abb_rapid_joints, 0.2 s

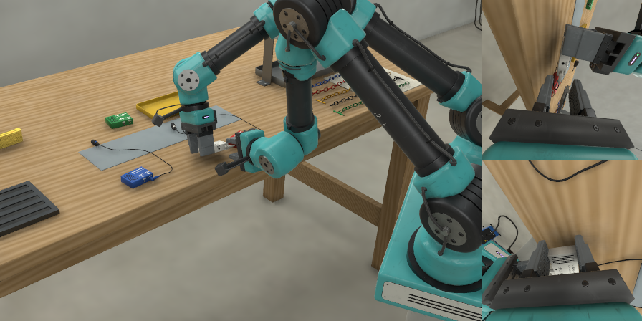R joints -22 59 76 -2 63 -28, 658 23 31, -27 20 -94, 76 -55 -34, 44. L joints -21 45 135 -6 -59 -109, 570 11 51, 77 -54 -35, 29 -21 94, 30. Camera 53 1309 840, 31 -80 -51, -92 -38 4
T_ROB_R: MoveAbsJ [-21.9,58.5,76.0,-1.6,63.0,-28.5], vmax, fine, tool0;
T_ROB_R: g_MoveTo 43.8;
T_ROB_L: MoveAbsJ [-20.5,45.5,135.0,-6.1,-59.5,-109.4], vmax, fine, tool0;
T_ROB_L: g_MoveTo 29.9;

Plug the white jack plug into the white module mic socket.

T_ROB_R: g_MoveTo 29.9;
T_ROB_L: MoveAbsJ [-21.2,46.8,134.0,-5.7,-60.4,-109.3], vmax, fine, tool0;
T_ROB_L: g_MoveTo 19.9;
